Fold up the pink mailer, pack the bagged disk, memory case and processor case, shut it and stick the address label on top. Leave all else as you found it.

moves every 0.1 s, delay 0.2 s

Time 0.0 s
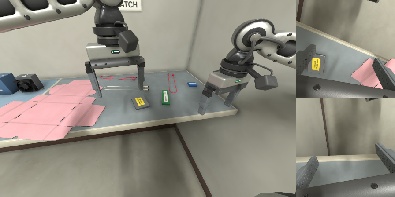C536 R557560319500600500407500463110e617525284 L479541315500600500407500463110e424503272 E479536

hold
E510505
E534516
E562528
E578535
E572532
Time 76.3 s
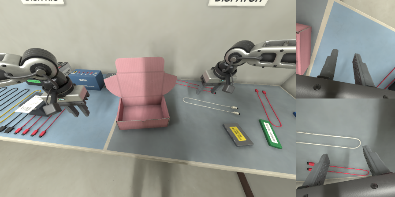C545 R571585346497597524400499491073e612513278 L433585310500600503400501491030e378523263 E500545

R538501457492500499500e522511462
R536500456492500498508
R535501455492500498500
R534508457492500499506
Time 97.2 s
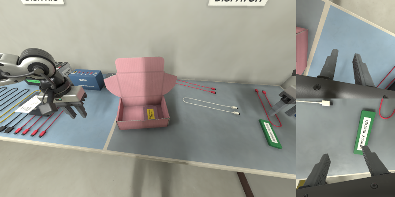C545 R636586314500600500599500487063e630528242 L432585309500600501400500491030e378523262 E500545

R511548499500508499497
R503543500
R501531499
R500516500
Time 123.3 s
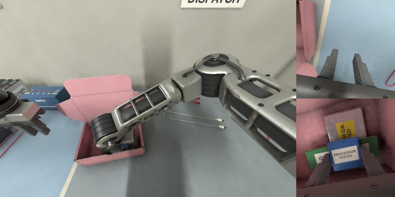C545 R471611294495597524598500520067e538534304 L407585291500600500400500491030e370531229 E500545

hold
hold
R500486500
R500471500
R500461500
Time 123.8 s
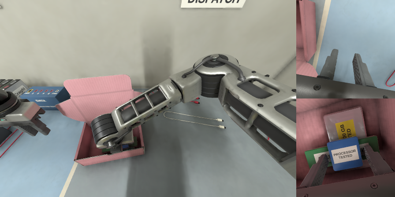C545 R471611294495597524598500520071e538534304 L407585291500600500400500491030e370531229 E500545

R500460500
R501466498
R502476497e502482499
R502488498e500490499
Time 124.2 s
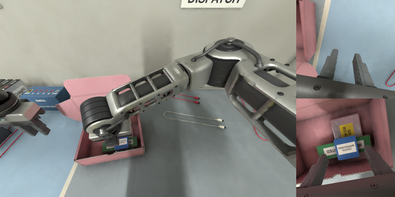C545 R472593294495597524598500520071e541525305 L407585291500600500400500491030e370531229 E500545

hold
hold
hold
hold
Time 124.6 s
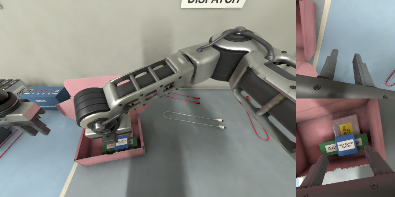C545 R472590293495597524598500520071e541522305 L407585291500600500400500491030e370531229 E500545

B499500500
B491500504
B478500512
B462499520
B450499527
B443499530
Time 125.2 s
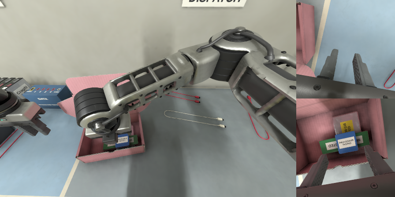C546 R472591293495597523598500520071e540522302 L407585291500600500400500491030e370531225 E500545

B442498531
B446498529
L500500500 B455499525
R500500501 B467500518
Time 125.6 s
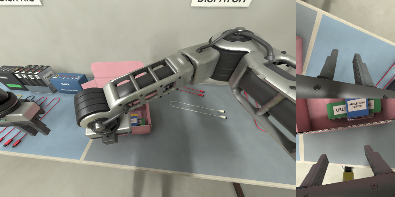C545 R472590293495597524598500520071e541522305 L407585291500600500400500491030e370531229 E500545

L500501502 B483500509
hold
R501501503
hold
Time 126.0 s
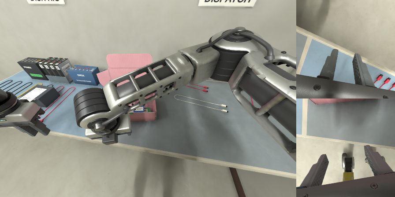C545 R472590293495597524598500520071e541522305 L407585291500600501400500491030e370531230 E500545

hold
hold
hold
R502500501500499500500 L501499502500499500503
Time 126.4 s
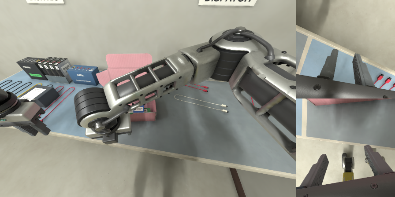C545 R472590293495597524598500520071e541522305 L407585291500600500400500491030e370531229 E500545

R514497507499494501500 L504496510500493499500
R528494515499488501496 L508492520500487497500
R539492522498484502500 L511490527499482497500
R544491524498481502495 L512488530499479496503
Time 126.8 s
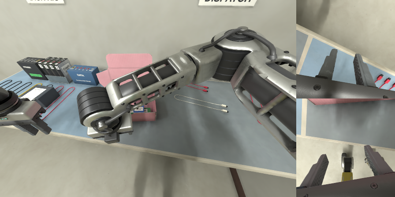C545 R474590295494597523597501523071e545522305 L408584293500600500401500487033e370531231 E500545

R546490524499480502500 L512488532499478496500
R546490523499480502500 L512488532499479496500
R545491524499481503500 L513488532499479496500
R545491524500481503496 L513487532499478496504
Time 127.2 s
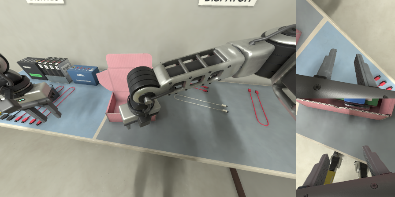C545 R494586306485597518586504551064e577521303 L413579307507600500411506455036e372525247 E500545

R546491524501480503500 L512488532498478496500
R546490525501480503500 L512488532498479496500e512486526
R546490525501480503500 L512487532497479496500e514487527
R545490525502480504496 L512487532497479496504
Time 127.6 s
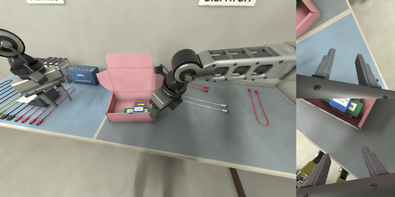C545 R511582315477596513571508570060e595522295 L417574319512599500427509432040e375522256 E500545

R541490528503479505500 L512489531497479496500
R535489534503478505500 L513488532497479496500
R521489541504477505500e496501504 L512487532496479496500
R506488548505477506496 L512488532496479497505
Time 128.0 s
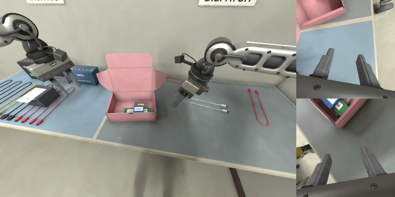C545 R530578326467594507547510588056e609525284 L422569333518598500452509413044e381518268 E500545

R493488551506478506500 L512488532496479496500
R486489550505480506500 L512488532495479496500
R484491546505483506500 L511489530495481496500
R485492540505486505500 L510490525496484497500e523493519
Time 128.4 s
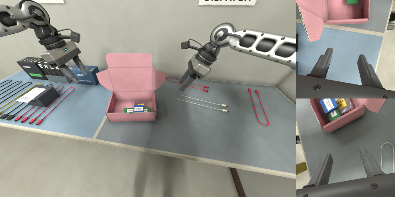C545 R534572346458591500516507599052e603526290 L428563346523597500482505402049e390515279 E500545

R491496524504491503500 L506494515498490498500
R497499508502497501497
R500500500501500500497
hold
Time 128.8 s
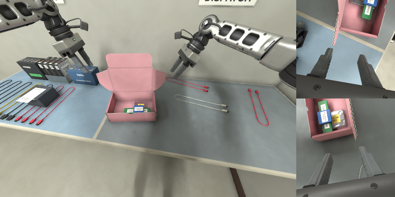C545 R528569361452587496494502600052e587527299 L432560357528596500505498400049e399513287 E500545

hold
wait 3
R501500501
hold
hold
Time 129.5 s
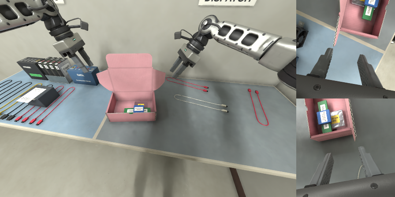C545 R528569361452587496494501600049e587527299 L432560357528596501506499400049e399513287 E500545

hold
R490508510 L505509512
R481517519501501500500 L510518522501501500500
R479525515 L512527519
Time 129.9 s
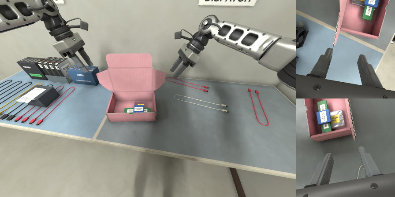C545 R528569362451587496495501600049e587527300 L432560357528596501506499400049e399513287 E500545

R484526505500501500491 L509528507500500501491
R488522499 L507524500
R491516499500500500474 L506518499500500500469
R494511500 L504512500
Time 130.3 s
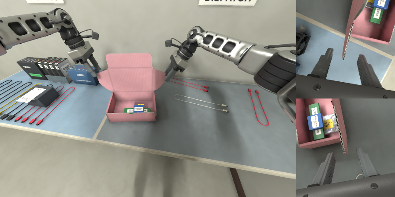C545 R519580367451587497496501600040e577532303 L436571363527596501505499400040e405519293 E500545

R497506500500500500484 L502506500500500500484
hold
R500501499500501500500 L500501499500499500500
R499500497499508500500 L501501497499491500500
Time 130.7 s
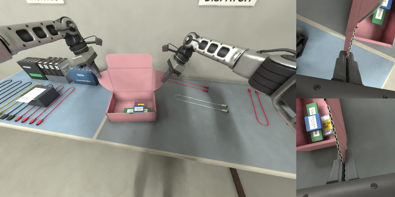C545 R518583367451587497495501600003e577534303 L437575363528596501505499400002e405520293 E500545

R499500493498518499500 L501501494498482500500
R497500489497529499500e528487490 L503501491497471501500
R495500486496537498500 L505500489496463501500
R492499485497540498500 L508500488496460502500
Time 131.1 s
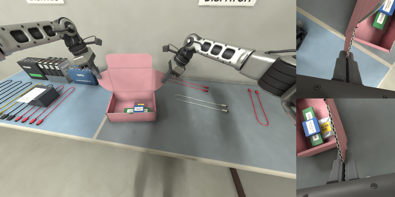C545 R517583364452588507520503598003e585531301 L437575361526596506529497404002e401519289 E500545

R490499486497539498500 L510500489497461502500e493485491
R488499488498538498500 L511500489498461502500e497484494
R487500489499538497500 L513500490499461502500e501484496
R485500490500539497500 L514501491500462502500
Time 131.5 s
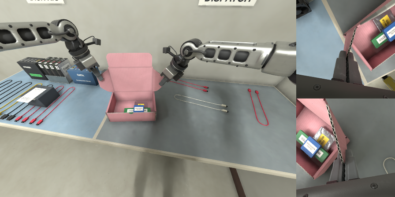C545 R515583359463589526565505576003e590525298 L441574357519597514572496431002e397515286 E500545

R485502491502538498500e470479509 L515502491503462502500
R484504491506537499500e466484510 L515504490506463501500
R486506491511534500500 L513506488511467500500
R490510490517525502500 L509510485517475499500
